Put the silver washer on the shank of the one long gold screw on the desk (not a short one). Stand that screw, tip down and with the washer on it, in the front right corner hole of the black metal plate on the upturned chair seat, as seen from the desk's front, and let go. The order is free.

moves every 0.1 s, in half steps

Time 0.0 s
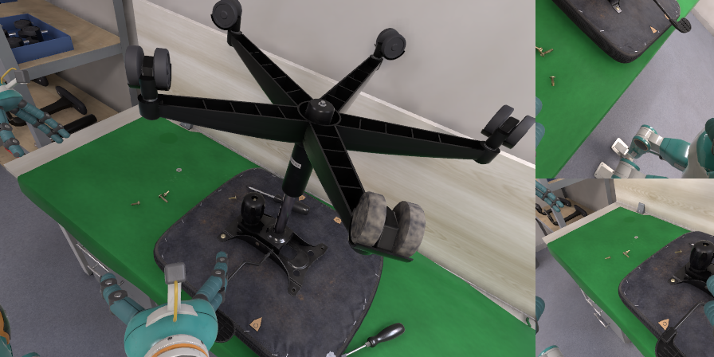C544 R482599300473550583596506528126t500425646i512574647m488574647e515630211 L393619379567568469501458409126t500575645i512426647m488426647e299629383

hold
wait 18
R500506500 L500506500
R501520501e503520506 L501520501e504524504
R501536501499500501500e504538510 L501536501499500501500e507544507
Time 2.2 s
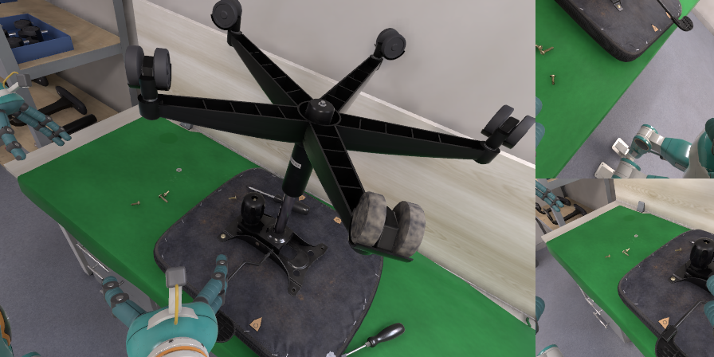C544 R482602300473550582596506528126t500425646i512574647m488574647e515632211 L393623379567568469501457410126t500575645i512426647m488426647e299631383

R501546501e504548510 L501548501e507554504
R499546501e501548504 L500546500e503552503
R500544500e501546504 L500544500e503550503
R500538500e503542506 L500538500e504544504
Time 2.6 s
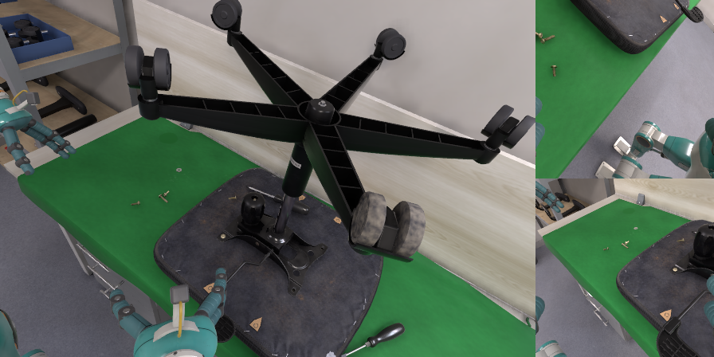C544 R482612300473550582596506528126t500425646i512574647m488574647e515643212 L393633379567568469501457410126t500575645i512426647m488426647e300643384

R500536500e503538506 L500534500e504540504
R499536499e503538506 L499534499e504540504
R499528499501500499500e504532507 L499528499e504536507
R499512499e507518507 L499512499501500499500e504522507
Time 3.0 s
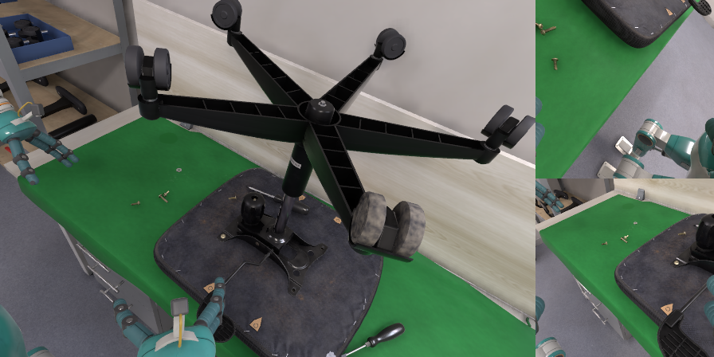C544 R482619300473550583596506528126t500425646i512574647m488574647e516651213 L393640379567568469501457410126t500575645i512426647m488426647e301652385

hold
hold
hold
hold
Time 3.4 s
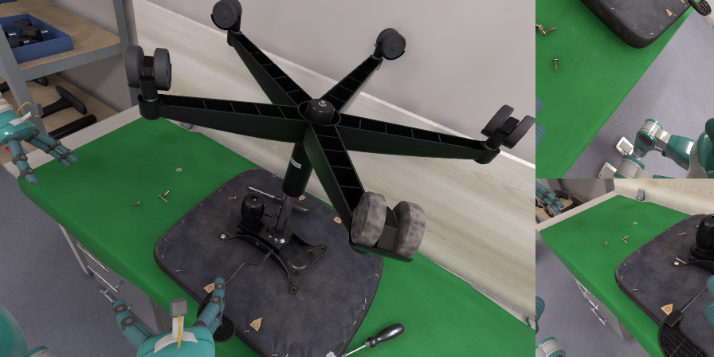C544 R481618300473549583596506528126t500425646i512574647m488574647e516652214 L393639379567568469501458409126t500575645i512426647m488426647e302652385

Rt500502500i500498500m500498500 L508506511499498499500t500497500i500503500m500503500
Rt500511500i500489500m500489500 L518508524497496497500t500489500i500511500m500511500
Rt500512500i500488500m500488500 L525512537496494496500t500488500i500512500m500512500
Rt500510499i500489499m500489499 L531516543494492494500t500490500i500511500m500511500
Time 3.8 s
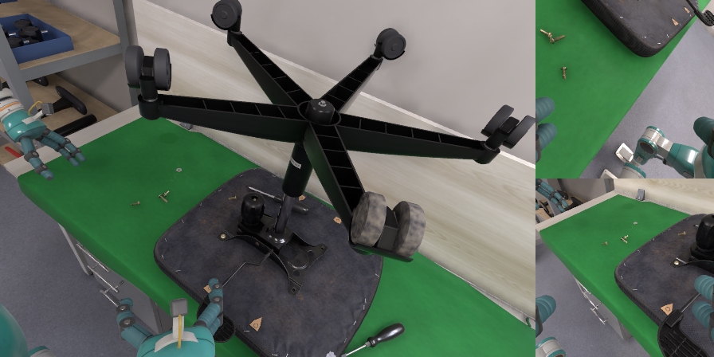C544 R481618300473549583596506528109t500436646i512562647m488562647e516652214 L397641385570565470503455411110t500564646i512437647m488437647e303653386

Rt500507499i500490499m500490499 L534516545496492496500t500493500i500511500m500511500
Rt500506500i500489500m500489500 L535516547496492499500t500494500i500511500m500511500
Rt500506500i500488500m500488500 L537516545494492500500t500494500i500511500m500511500
Rt500506500i500488498m500488498 L537518545496492501500t500494500i500511499m500511499
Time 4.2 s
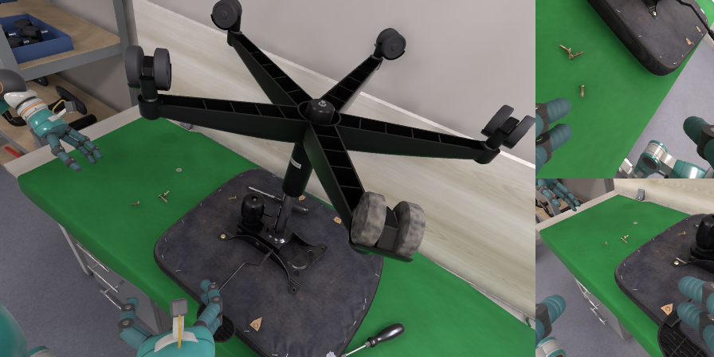C544 R481618300473549583596506528088t500444646i512549647m488549647e516652214 L405644395572563471507451413089t500556646i512450647m488450647e308654389

Rt500508500i500488494m500488494 L537518543497494503500t500493499i500511494m500511494
Rt500508500i500487487m500487487 L538518541499494504500t500492499i500512489m500512489
Rt500509499i500488486m500488486 L538518541499494507500t500491499i500513486m500513486
Rt500509495i500489490m500489490 L539520540499496510500t500491495i500511489m500511489
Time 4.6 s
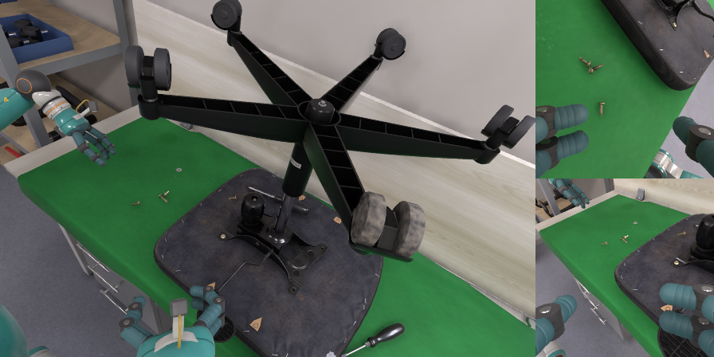C544 R481618300473550583596506528061t500454645i512532633m488532633e516652214 L414648404570566472513450414062t500546645i512467634m488467634e316654393

Rt500509492i500490496m500490496 L541522538500498511500t500491492i500510494m500510494
Rt500510488i500490499m500490499 L542522537501498513500t500491489i500510498m500510498
Rt500512488i500495500m500495500 L542522537503498514500t500488489i500511500m500511500
Rt500510492i500495500m500495500 L541522535504498516500t500490492i500505500m500505500
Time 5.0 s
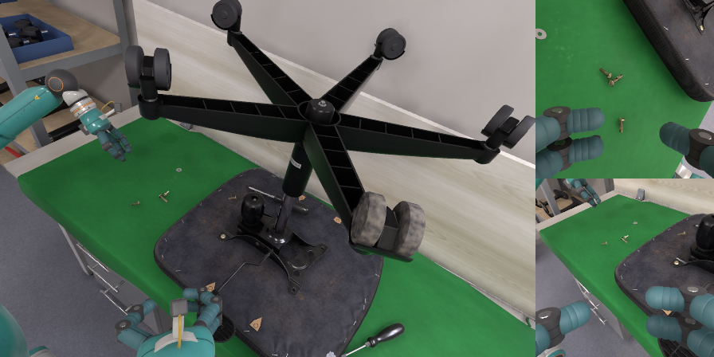C544 R481618300473550583596506528037t500468631i512522631m488522631e516652214 L423653412563573473518453414036t500532632i512479631m488479631e329652397

Rt500507496i500495500m500495500 L541524535506500517500t500492496i500504500m500504500
Rt500505499i500496500m500496500 L541524535506500520500t500494499
Rt500505500 L542526534508500523500t500495500
Rt500503500 L541528533511500523500
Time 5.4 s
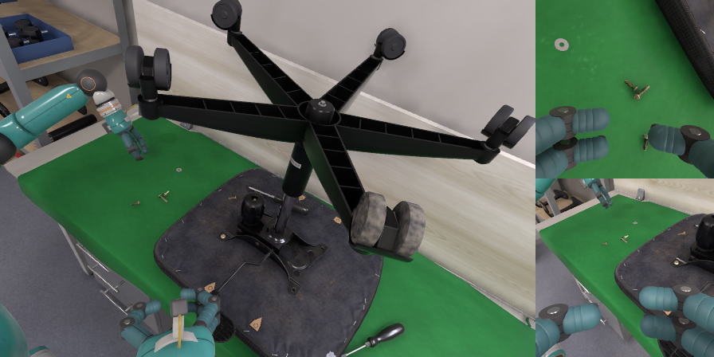C544 R481619300473550583596506528026t500475629i512518631m488518631e516652214 L432659420551583477525461411027t500525630i512481631m488481631e343648400

Rt500507498i500496498m500496498 L538528533513502524500t500494498i500504498m500504498
Rt500503500i500499500m500499500 L538530533514502525500t500496500i500501500m500501500
Rt500504499i500497499m500497499 L540530534517500525500t500496499i500503499m500503499
Rt500508496i500494497m500494497 L538532535518500527500t500491496i500507497m500507497
